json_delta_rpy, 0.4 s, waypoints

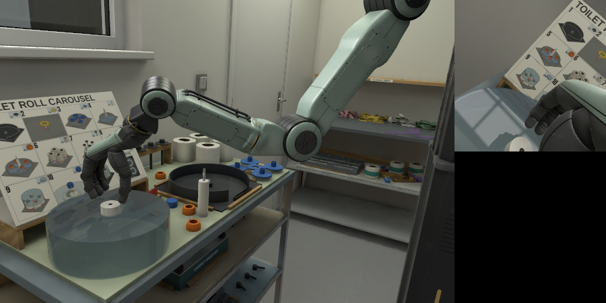R 602 417 1016, 0 0 -100, 100 9 0, 56, tips 19 19 148, 27 94 150, 5 94 150, -16 94 145. Base. Camera 42 975 1342, 41 -87 -27, -90 -44 5

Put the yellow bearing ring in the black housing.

{"arm": {"position": {"x": 0.5, "y": -1.0, "z": -29.1}, "thumb": {"thumb_x": -0.5, "thumb_y": -0.4, "thumb_z": 0.0}, "index": {"index_x": 0.0, "index_y": 0.2, "index_z": 0.0}, "middle": {"middle_x": 0.0, "middle_y": -0.1, "middle_z": 0.1}, "ring": {"ring_x": 0.0, "ring_y": -0.2, "ring_z": 0.0}}}
